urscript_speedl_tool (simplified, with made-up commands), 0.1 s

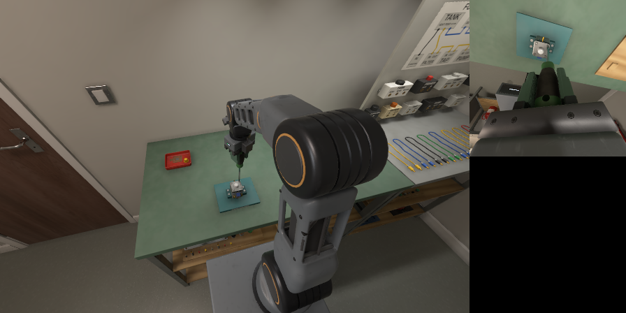R 18 481 451, 0 100 0, 77 0 64, 31. Base. Head -15 47. Camera 714, 0 73 68, 100 0 0

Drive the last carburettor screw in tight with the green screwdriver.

speedl(in_tool([0.000, 0.000, 0.000, 0.01, 0.04, 2.25]), a=5)
rq_move(190)
set_base([0.000, 0.000, 0.00])
set_head([0.00, 0.00])
